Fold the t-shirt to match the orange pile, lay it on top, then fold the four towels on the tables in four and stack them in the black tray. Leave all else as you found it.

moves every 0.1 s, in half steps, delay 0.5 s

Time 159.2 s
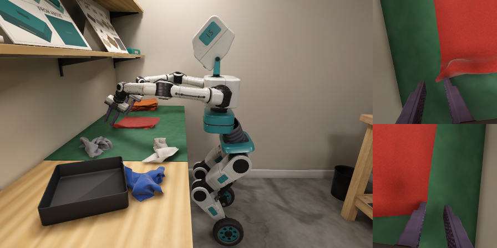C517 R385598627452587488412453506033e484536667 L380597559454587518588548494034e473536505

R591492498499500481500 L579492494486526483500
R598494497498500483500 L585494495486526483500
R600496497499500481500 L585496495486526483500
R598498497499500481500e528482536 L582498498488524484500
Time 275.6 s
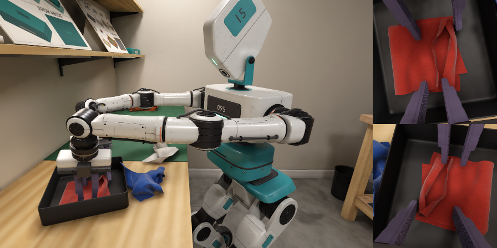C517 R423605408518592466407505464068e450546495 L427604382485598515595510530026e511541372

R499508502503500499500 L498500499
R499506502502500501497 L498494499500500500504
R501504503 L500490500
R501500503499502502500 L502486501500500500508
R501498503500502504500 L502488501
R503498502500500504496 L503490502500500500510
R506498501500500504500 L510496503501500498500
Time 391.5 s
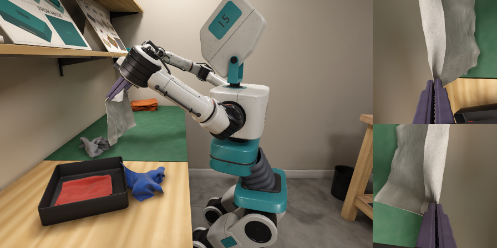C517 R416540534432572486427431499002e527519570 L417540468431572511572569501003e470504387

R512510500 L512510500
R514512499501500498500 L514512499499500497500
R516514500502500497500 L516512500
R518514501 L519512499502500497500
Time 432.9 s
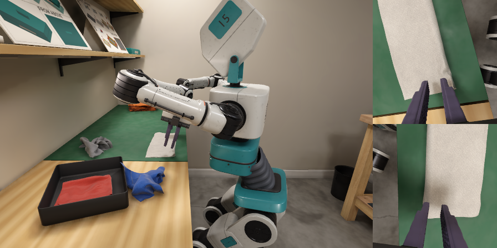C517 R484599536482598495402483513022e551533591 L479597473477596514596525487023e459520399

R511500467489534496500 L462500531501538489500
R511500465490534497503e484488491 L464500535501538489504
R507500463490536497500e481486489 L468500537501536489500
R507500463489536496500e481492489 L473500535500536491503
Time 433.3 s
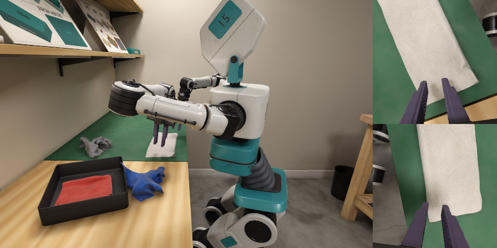C517 R486597533479597493407482532025e553533591 L468597476488597520593518469028e459526389

R507502463489534496500e479494488 L480500535500536491500
R502500467490534497504 L486500533500536491500
R499500469492534498500 L493500528500536491500
R497500473494532499500 L498502524501532494503
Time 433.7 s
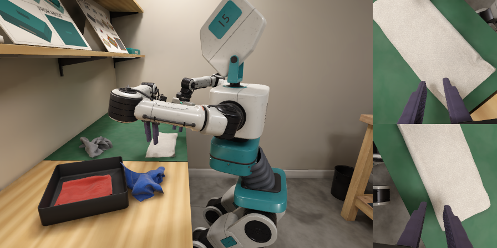C517 R489597526479597491418488556032e551532590 L460596482503598522582510444032e457531392

R498502476496528500500 L501502523500530496500
R497504477497526501500 L503504520499528497500
R496506479497526501500 L503506520499526497500
R495508481497526501503 L501508519499524497500
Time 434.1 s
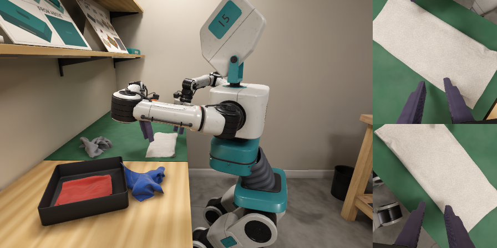C517 R490597518479597489436495577036e546530588 L455596490516597519565504424035e455534402

R494508483497524501500 L502510517501524498500
R493510484499524502504 L502510517501524498503
R493510484499522502500 L503510515499522497500
R492510486499520502500 L503510515499520497500
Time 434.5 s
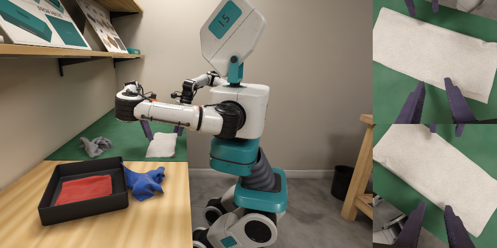C517 R489598513477597491455498589036e541528585 L455597495525596514545501411038e454536412

R492510486497520501500e482492483 L502510513501520498500
R493508487497518501500e483492481 L502508513500518500503
R491508491499516502500 L501508510500516500500
R492508493499516502500 L501508510499516497500
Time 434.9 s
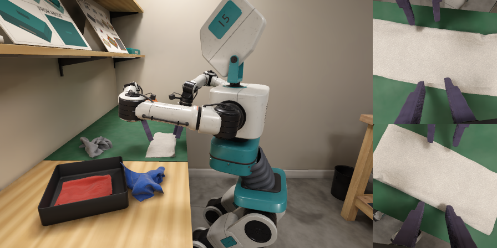C517 R488599509475597494473499596040e536527581 L456599499529595509528501404038e455538420

R492508493500514500500 L501508510499514497500
R494504494500510500500 L502506505500510500500
hold
L500500500
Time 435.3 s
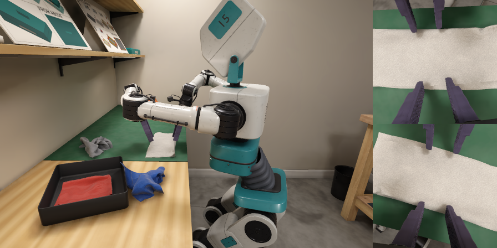C517 R486601506474596497487500599040e531526577 L456601502532595504513500401042e456540427

hold
hold
R500506500 L500506500
R500510500 L500510500
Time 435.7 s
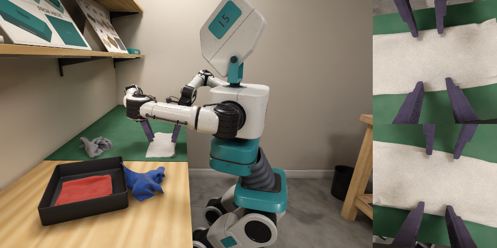C517 R484603505473596500498500600040e528526575 L457602504533594501503500400042e457541432

R498512499 L500514500
R498514499499498502500 L500516500
R497514501 L500516500
R499510502 L499512502
R498506499 L500506500
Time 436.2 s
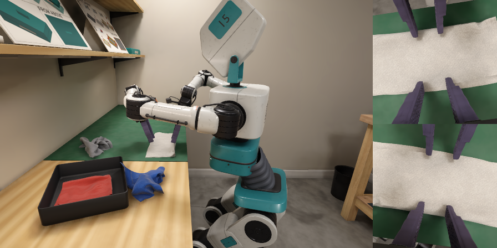C517 R484604505473596499498500600040e528527575 L457603504533594501503500400042e457541432

hold
R500500500
hold
L500502500
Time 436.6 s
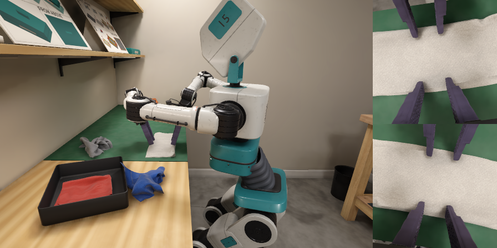C517 R484607505472596499497500600040e528529575 L457606504533594501503500400042e457543431

R500502500 L502504501
L502506501
R500504500 L504510500
R498504499
hold
R500504500500500500495 L504510500499500497493
hold
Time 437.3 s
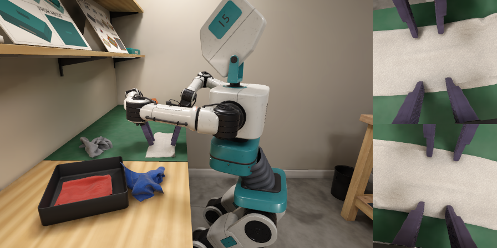C517 R484607504472596499497500600040e528529575 L457607504533594501503500400042e457544431

R498506499
L504508500501500498504
hold
L502510501
R500506500498500499495 L502510501498500499496
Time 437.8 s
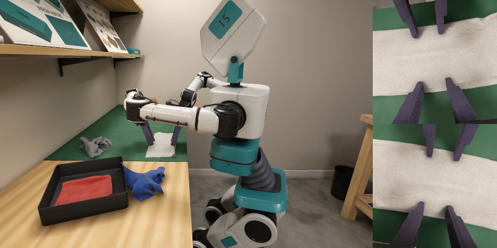C517 R484607504472596499497500600040e527529575 L457607504533595501503500400042e457544431

hold
hold
hold
hold
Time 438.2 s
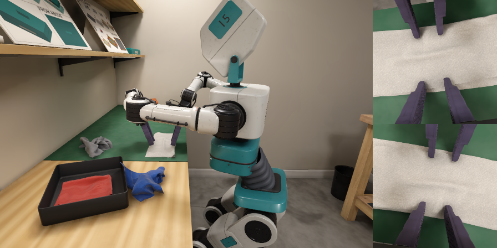C517 R484607504472596499497500600036e527529575 L457607504533594501503500400035e457544431

hold
R500506500500500500494 L503510499500500500493
hold
hold
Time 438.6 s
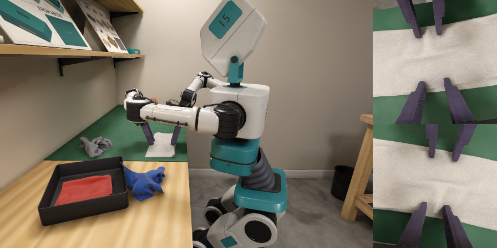C517 R484607504472596499497500600031e527529575 L457607504533594501503500400032e457544431

hold
hold
hold
R499506502501500498495 L501510498499500497495
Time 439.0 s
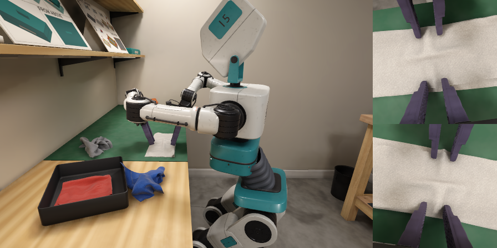C517 R484607504472596499497500600032e527529575 L457607504533594501503500400026e457544431

hold
hold
R500508500
hold
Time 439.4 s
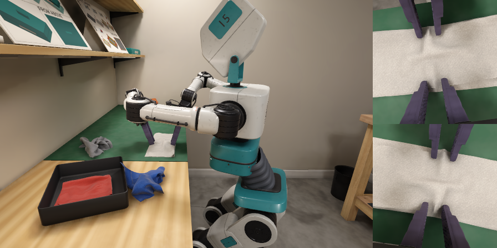C517 R484607504472596499497500600026e527529575 L457607504533594501503500400026e457544431

L502510501
R499508502498500499494 L502510501500500500494
hold
hold
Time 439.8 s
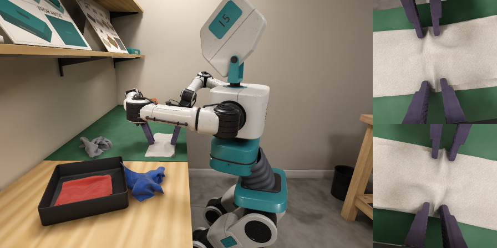C517 R484607504472596499497500600022e527529574 L457607504534594501503500400022e457544431

hold
R498510499500500500494 L500510500500500500494
R498508499
R499508502500500500494 L500510500498500499494
R499508502500500500494 L500510500498500499494
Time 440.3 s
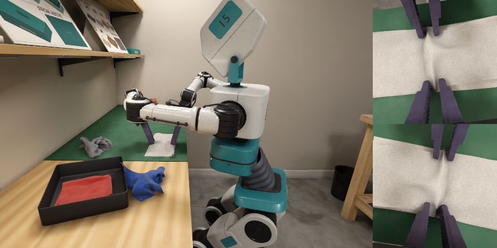C517 R484607504472596499497501600017e527529575 L457607504533594501503500400017e457544431

L501510498
R499508502501500498500
hold
R501508503501500498490 L501510498500500500490
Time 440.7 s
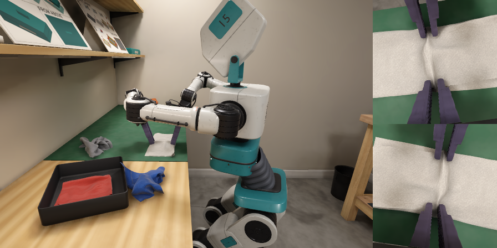C517 R484607504472596499497501600012e527529575 L457607504533594501503500400012e457544431

hold
R502506501500500500500
hold
hold
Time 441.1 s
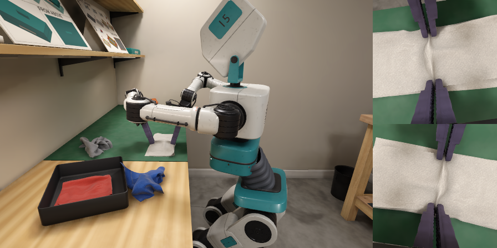C517 R483607504472596498497501600006e527529575 L457607504533594501503500400005e457544431

R499508502 L501512498
hold
hold
hold
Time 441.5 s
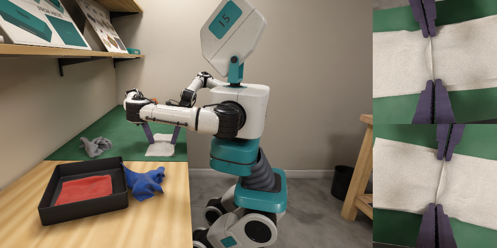C517 R484607504472596498497501600002e527529575 L457607504533594502503501400004e457544431

R502506501 L501510498
hold
R499508502
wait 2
R502500501 L501504498
R502494501 L501498498
R500486500 L501488498
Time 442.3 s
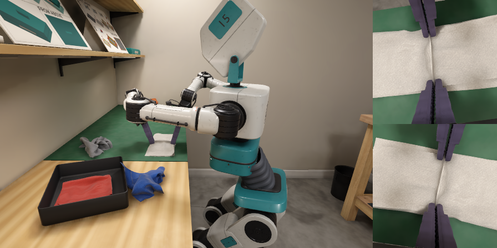C517 R483607504472596498497501600002e527529575 L457607504533594502503501400004e457544431

R500480500 L501480498
R499478502 L500478500
R499476502 L500476500
R500474500501500498500 L500474500498502499500
R500472500 L498472499
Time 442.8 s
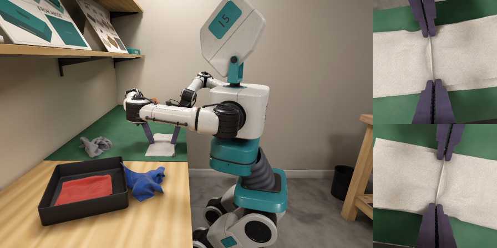C517 R484607504472596499497501600002e527529575 L457607504533594501503500400004e457544431

R500470500 L497470501
R500468500 L500468500
R502468501 L500466500
R501466503 L500466500
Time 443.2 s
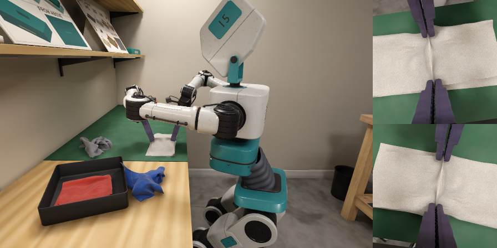C517 R484603504472596499497501600002e528527575 L457603504533594501503500400004e457541431

R499462502 L498464499500498500500
R500460500501498498500 L498460499500496500500
R499458502503494499500 L497458498500494500500
R499456502500492500500 L497456498500494500500
